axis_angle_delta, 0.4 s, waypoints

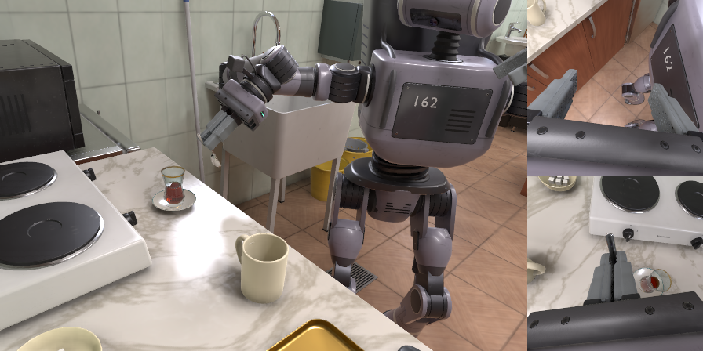R 446 -548 208, 47 -60 -65, -56 -77 30, 7. L 288 55 352, -9 -73 -67, -98 19 -9, 94. Camera 1134 -409 503, -88 -3 -46, -7 100 7

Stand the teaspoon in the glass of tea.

right position: -5.3 -8.4 -0.2; rotation: -0.12 -0.65 -0.75 28.1; gripper: 0.0
left position: 0.0 0.0 0.0
